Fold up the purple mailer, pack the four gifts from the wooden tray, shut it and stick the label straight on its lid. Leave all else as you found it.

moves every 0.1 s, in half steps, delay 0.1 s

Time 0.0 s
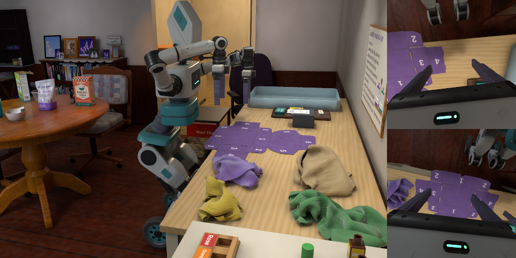C518 R529606665500600500525500597128e457555649 L573626745500600500524500597128e568577818

hold
B500500498
B500500493
B500500486
B500500479
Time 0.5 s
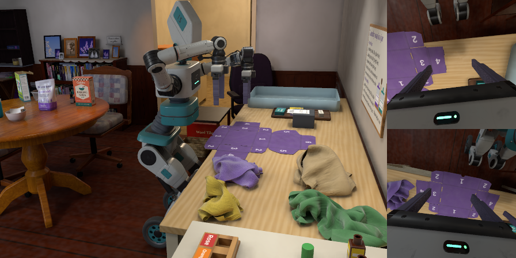C518 R527606664500600500526500597128e456555649 L573626744500600500526500597128e568577817

R498500499 B500500472
B500500466
L499500497 B500500460
B500500453
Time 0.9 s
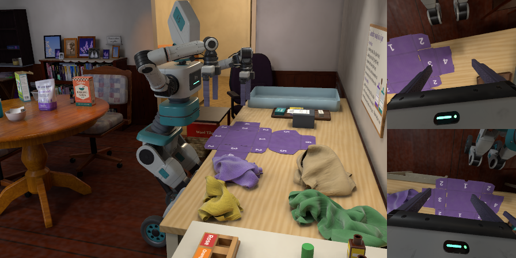C518 R517606659500600500535500594128e446555651 L569626734500600500535500594128e571577809

B500500447
R498500499 B500500442
B500500438
B500500434
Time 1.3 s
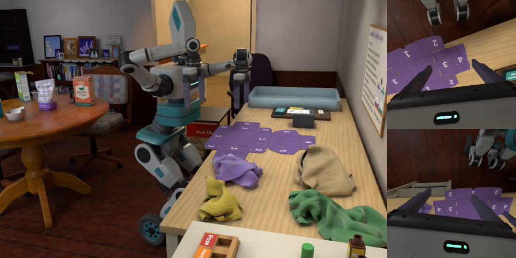C518 R496606652500600500550500587128e426555656 L561626718500600500550500587128e575577792

B500500430
B500500426
L498500499 B500500422
B500500420
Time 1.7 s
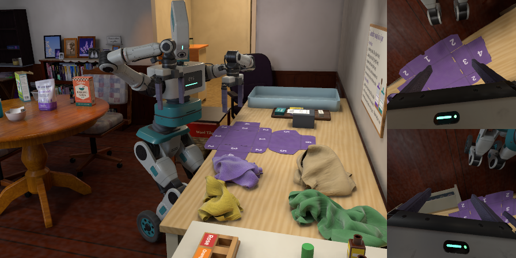C518 R469606648501600500568500574128e401555667 L546626699500600500567500574128e576577768

B500500419
B500500418
R499500502 B500500417
B500500417
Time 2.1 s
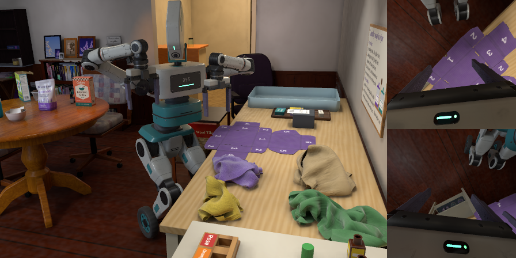C518 R437606652501600500584499554128e377555687 L524626681500600500584500555128e571577741

B500500418
B500500419
B500500420
B500500422
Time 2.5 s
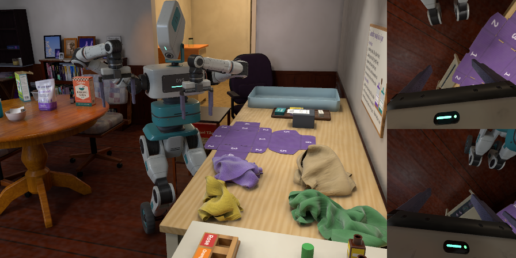C518 R407606664501600500595499532128e357555713 L499626670500600500595500532128e559577716

B500500426
B500500429
B500500433
B500500437
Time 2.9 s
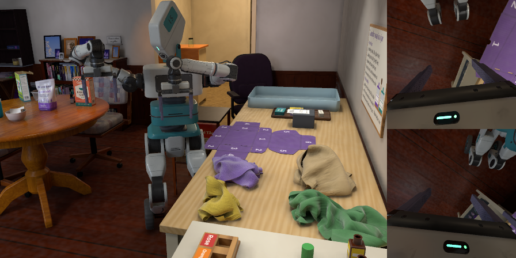C518 R383606680501600500600499510128e345555740 L474626666500600500600500510128e543577697

R501500498 B500500442
L502500501 B500500448
B500500454
B500500459
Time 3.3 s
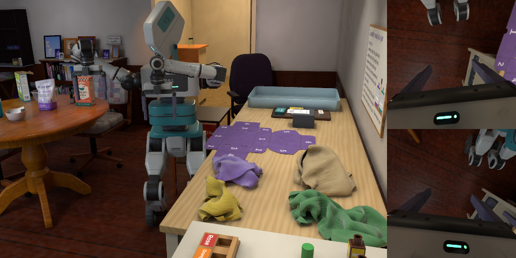C518 R368606696501600500600499492128e341555762 L455626666500600500600500492128e527577685

B500500465
L501500498 B500500472
B500500479
R501500498 B500500485
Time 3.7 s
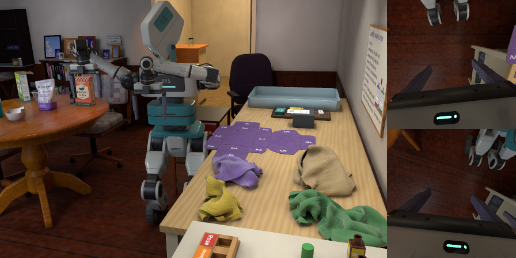C518 R361606706500600500598500482128e340555776 L444626668500600500598500483128e517577679

B500500492
R501500498 B503500498
B512500500
L501500498 B525500500
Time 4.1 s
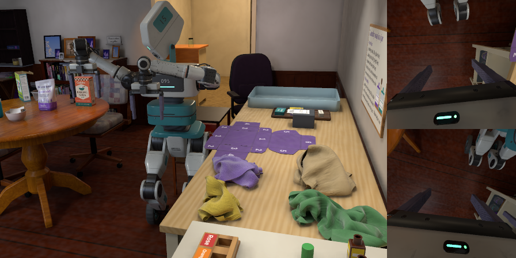C518 R359606708500600500598500480128e341555779 L442626668500600500598500481128e514577677

B538500500
B549500500
B556500499
B560500499
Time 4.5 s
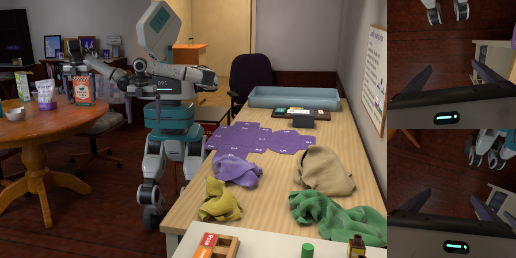C518 R356606690500600500598500480128e338555764 L439626650500600500598500480128e512577662

B562500499
B560500499
B555500499
B548500500
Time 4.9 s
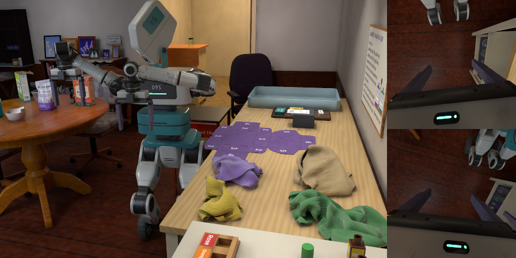C518 R350606664500600500598500480128e332555738 L433626624500600500598500480128e506577635

B538500500
B526500500
R501498503 B513500500
B503500502
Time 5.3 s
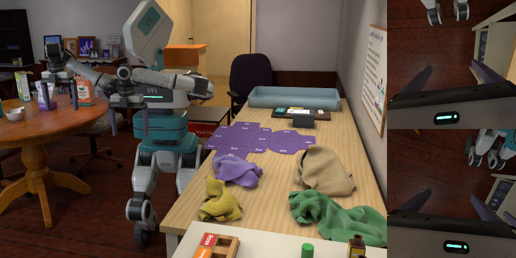C518 R347606649500600500598500480128e329555721 L430626609500600500598500480128e503577618

B499500507
B499500514
B500500522
R501500498 B500500529
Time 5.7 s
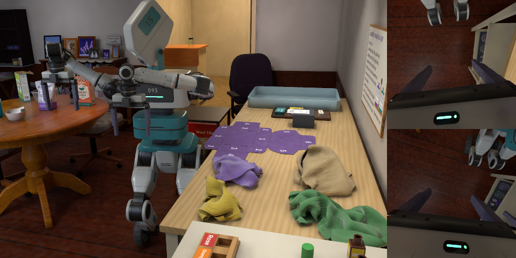C518 R349606646500600500599500483128e329555717 L433626608500600500599500483128e505577618

L503500499 B500500536
B501500543
B501500549
R501500498 B500500554
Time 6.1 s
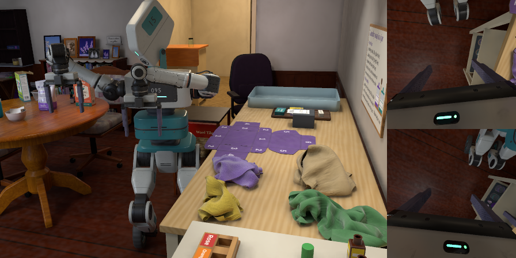C518 R358606634500600500600500495128e329554704 L446626606500600500600500495128e515577624

B500500559
B500500565
B500500569
B500500573
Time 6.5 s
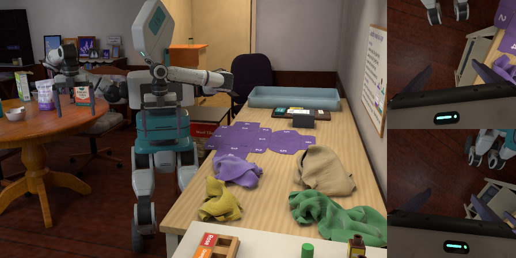C518 R376606617500600500599500514128e334554681 L467626607500600500599500514128e531577637

R500500500 L502500501 B500500576
B500500578
B500500580
B500500582
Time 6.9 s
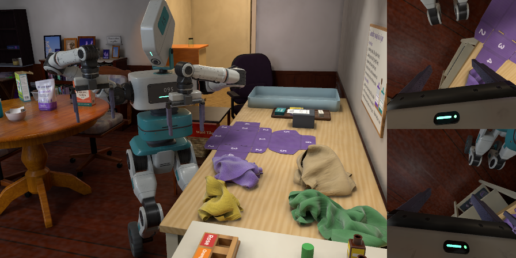C518 R401606601500600500593500536128e345554654 L493626612500600500593500536128e547577656

B500500583
B500500583
R502500501 B500500582
B500500580
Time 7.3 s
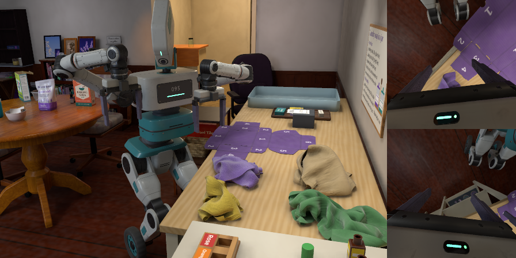C518 R432606591500600500581500559128e365554628 L518626625500600500581500559128e559577681

R500500500 B500500578
B500500576
B500500573
B500500569
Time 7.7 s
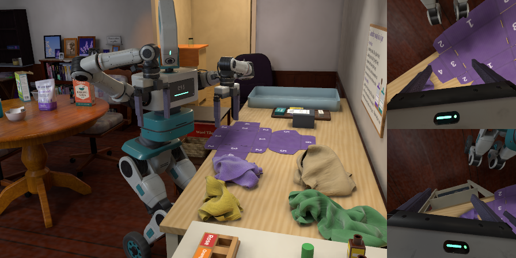C518 R462606589500600500565500576128e388554609 L537626643500600500565500576128e565577707

B500500565
B500500560
B500500555
L498500499 B500500549
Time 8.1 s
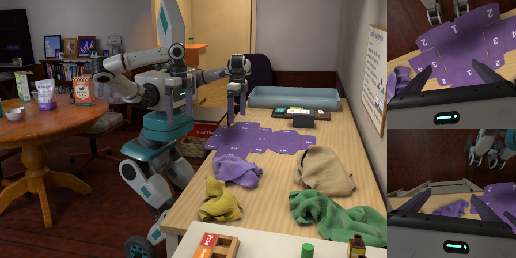C518 R487606593500600500549500587128e411554598 L550626660500600500549500587128e564577729

R498500499 B500500543
B500500536
B500500529
B500500522
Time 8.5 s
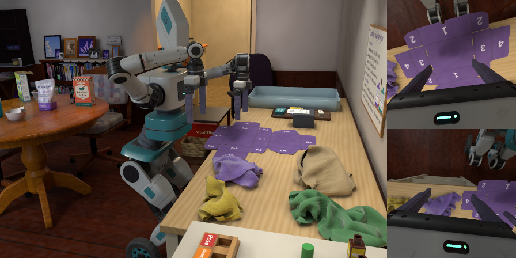C518 R502606598500600500537500593128e427554593 L556626672500600500537500593128e561577744

B500500516
R498500499 L499500497 B500500508
hold
R498500499
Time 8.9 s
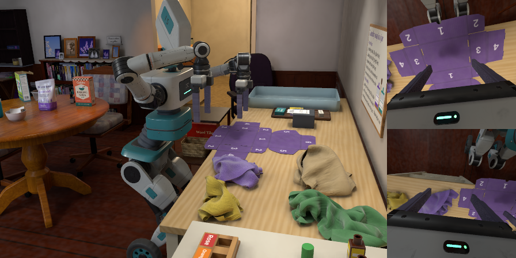C518 R507606600500600500534500594128e434554591 L558626676500600500533500594128e560577749

hold
hold
hold
R498500499500502500500
R498500496501506498500
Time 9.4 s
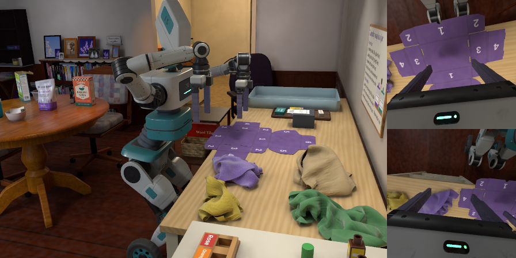C518 R506606599500600500534500594128e433555591 L558626676500600500534500594128e560577749

R497500493502512497500
R496498488505518496500
R494498484509524494500
R492500483510532492500
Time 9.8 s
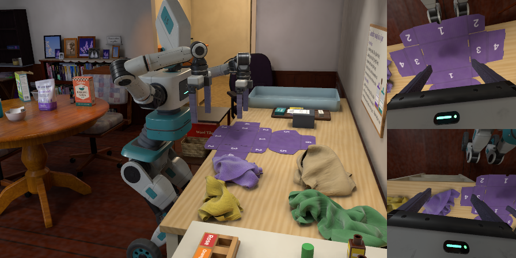C518 R505605598503600503544496590128e431556591 L558626676500600500534500594128e560577749

R491502482512536493500e473524494
R492504480514540493500e471528493
R493506481517546492500e472538488
R493510481522548493500e474546488
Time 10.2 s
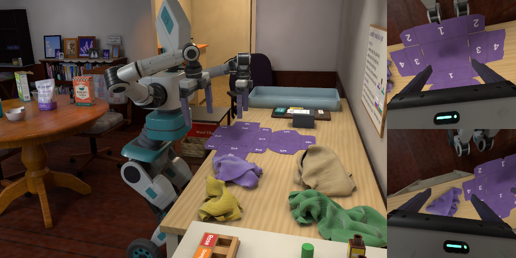C518 R504606593512599511567484572128e426563589 L558626676500600500534500594128e560577749

R497512483524550492500e477552487
R503514485528552494500
R507516490531552497500
R512520496535552502500
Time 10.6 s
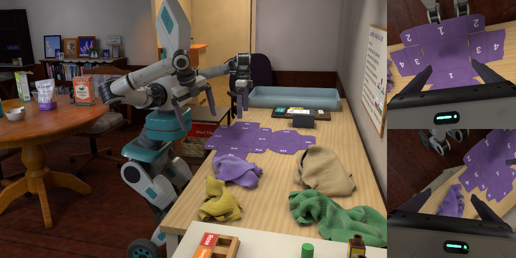C518 R504609590524594524588469537128e421574586 L558626676500600500534500594128e560577749

R521522502538552504500
R529520510539550507500e515564484
R538518518541546510500e528564483
R546516525542542513500e540564483
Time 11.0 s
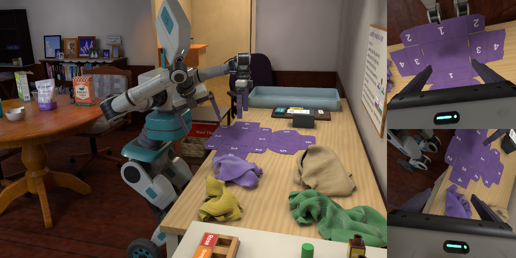C518 R509613591533585540594468491128e422589582 L558626676500600500534500594128e560577749

R554512534542538516500e550558485 Le500500500
R561506543541536522500e564550487
R567500554537532527500e574540489
R568500560534528532500e581528494
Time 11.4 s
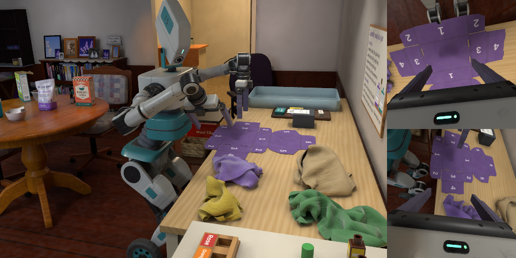C518 R521615599535575556590490458128e433602579 L558626676500600500534500594128e560577749

R568502560529528536500e583516498
R569506562521528540500e585502501
R567510561513526542500e580488505
R562516555505526544500e580480510
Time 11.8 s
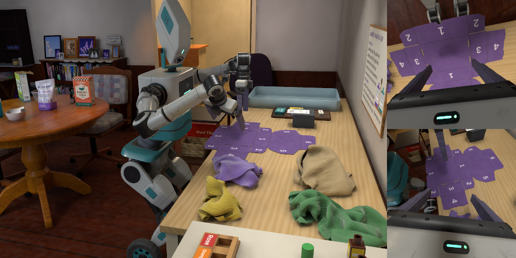C518 R536616613525573564577524441128e452605578 L558626676500600500534500594128e560577749

R554522545497528544500e573472513
R548524539492528541500e569464515
R544524531486530539500e560458518 Le500500500
R538522523481532536500e558456521
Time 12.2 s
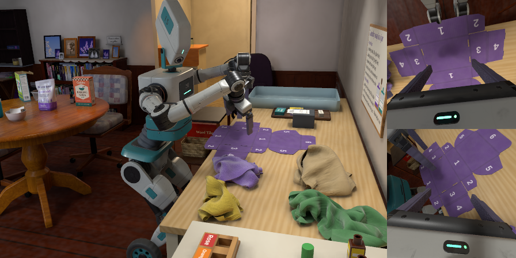C518 R548621623512581557552544427128e470599581 L558626676500600500534500594128e560577749

R534518513477532531500e548452522
R532514507475532527500e544452524
R527508499475534524500e540448527
R525506490472534520500e534450528
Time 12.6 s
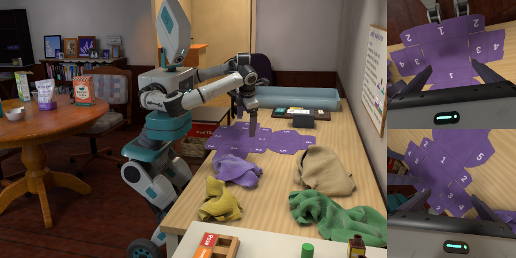C518 R555624626504591540521539410128e481589586 L558626676500600500534500594128e560577749

R523500484473532516500e527450528
R519496482473530511500e521452526
R516492479474530507500e516456523
R514490478475528505500e512460522
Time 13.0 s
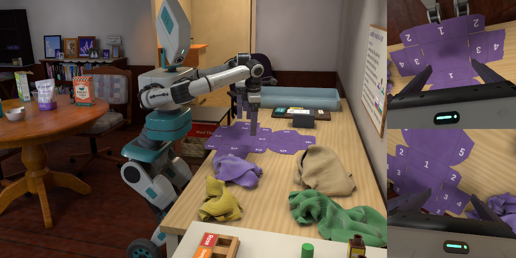C518 R560624622500598520494520402128e488578592 L558626676500600500534500594128e560577749

R513490477479524503500e510466521
R510488478482520502500e507472519
R507488483484518502500e506476516
R504490486490514501500e504478512
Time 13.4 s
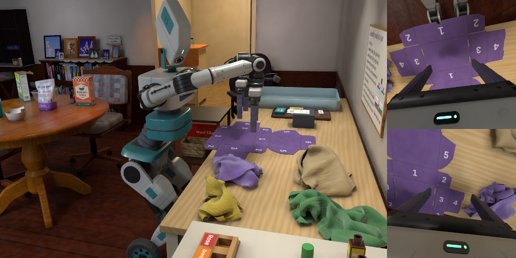C518 R563622617500600505476505403128e490570597 L558626676500600500534500594128e560577749

R504494491493508500500e503488507
R502496494496504499500e501496503
hold
hold
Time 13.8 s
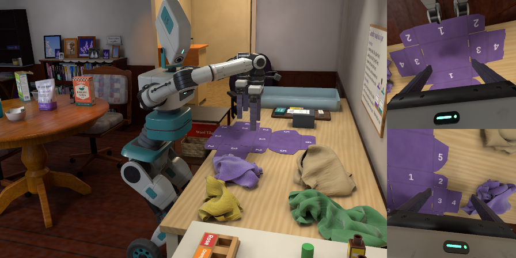C518 R563621615500600500471500404128e491567599 L558626676500600500534500594128e560577749

hold
hold
R500510500500500500460 L506500506500484500460e498482511
R500524500500500500460 L514500514500464500460e498476521
R500540500500500500460 L524500525500442500460e501482527
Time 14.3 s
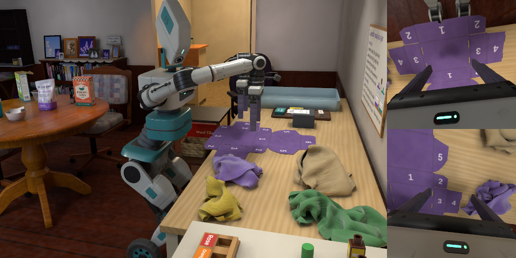C518 R563622615500600500471500404128e491567598 L559626677500600500525500597128e559576749

R500550500500500500460 L529500532500426500500
R500554500500500500460 L533498534500418500460
R500552500500500500460 L531498533500416500460
R500542500500500500460 L531500533500416500460
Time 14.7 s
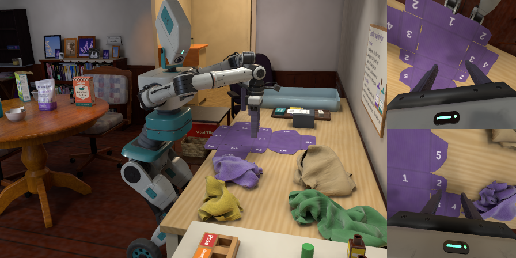C518 R563633615500600500471500404050e491572596 L565626683500600500470500595088e560573756

R500528500500500500460 L533502534500416500460
R502514501500500500479 L532502535500416500460
L532504535500416500460
R500500500 L533508534500416500477
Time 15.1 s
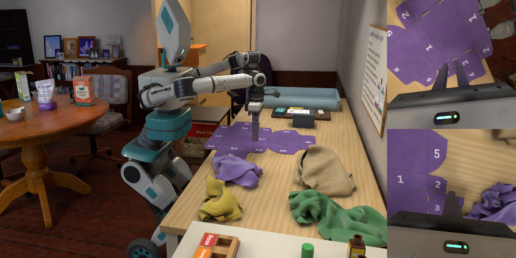C518 R563638615500600500471500404000e491574595 L572626691500600500419500558013e561572763

L533510534500416500500e498492528
L533512534500416500500
L533516534500416500500
L533520534500416500500
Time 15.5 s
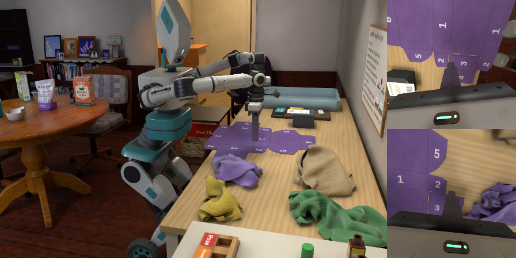C518 R563638615500600500471500404000e491574595 L579629698500600500400500498000e560571770

L531520533500416500500
L533522534500416500500
L533522534500416500500
L533524534500416500500e497496519
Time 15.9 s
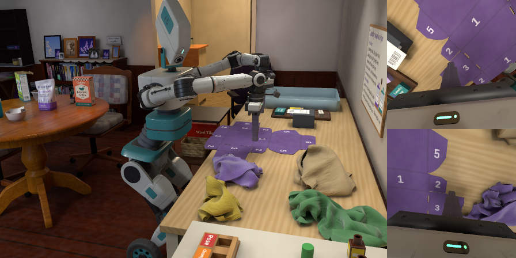C518 R563638615500600500471500404000e491574595 L587633706500600499421499438000e561572776

L531522533501418498500e497498519
L524516525501436498500e498502513
L517512518500456500500
L509506508500476500500
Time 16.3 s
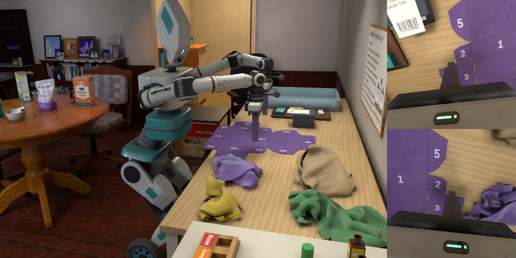C518 R563638615500600500471500404000e491574595 L593638712500600500464500407000e560573780

hold
hold
hold
R500512500 L500512500
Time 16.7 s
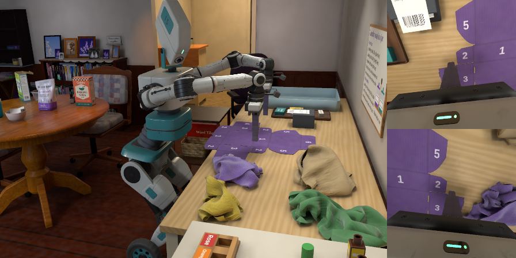C518 R563638615500600500471500404000e491575595 L593638713500600500471500404000e560573780

R499528502 L499528502
R499548502 L499548502
R501560503 L498560499
R499558502 L500558500
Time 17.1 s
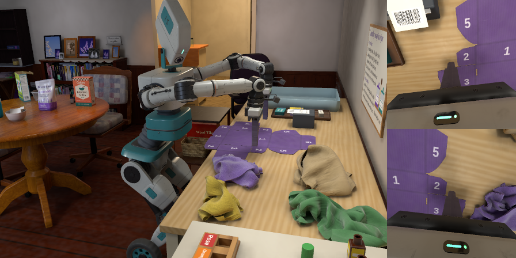C518 R563646616500600500471500404000e491577594 L593646713500600500471500404000e561575781

R498546499 L500546500
R499534502 L500532500
R499526502 L499524502
R500514500 L500514500
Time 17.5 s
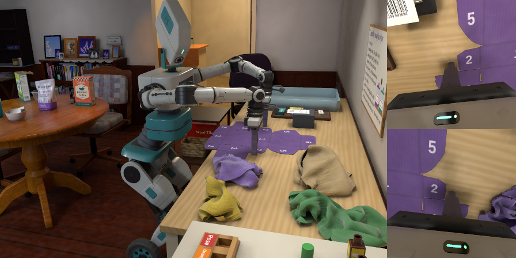C518 R563655616500600500471500404000e492581593 L593655713500600500470500404000e562580781

hold
hold
R502506504 L498504496
R504498508 L498498492
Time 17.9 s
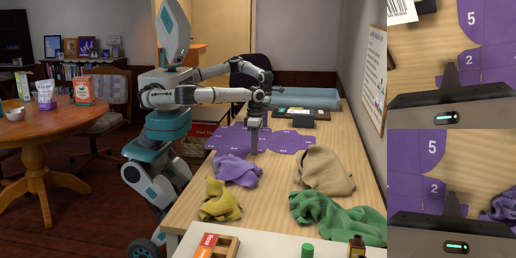C518 R563655616500600500471500404000e492582593 L593655713500600500471500404000e562580781

R504498515e506490506 L496498485
R506498516 L497496483
R513498513 L508498491
R523500508 L523500501500502500500
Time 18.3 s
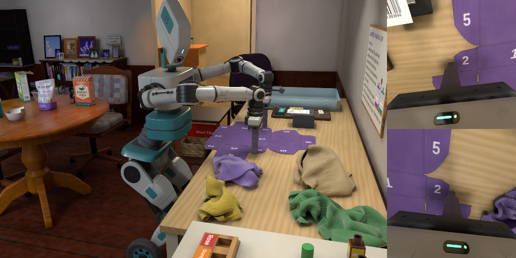C518 R564654618500600500471500404000e493580595 L592654710500600500471500404000e562580779

R537500513501502498500 L541500503
R548498515 L552500505
R555498515500502500500 L558500507500504500500
R552500515502502501500 L559500505
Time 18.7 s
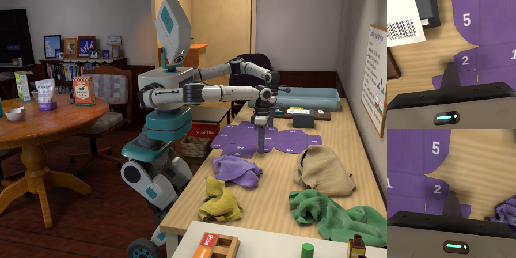C518 R572654620500600499469499405000e499581599 L602655712500600501470501405000e563581776

R542500513501502498500 L545500504
R529500510 L531498501498502499500
R517498507501500498500 L516498498
hold
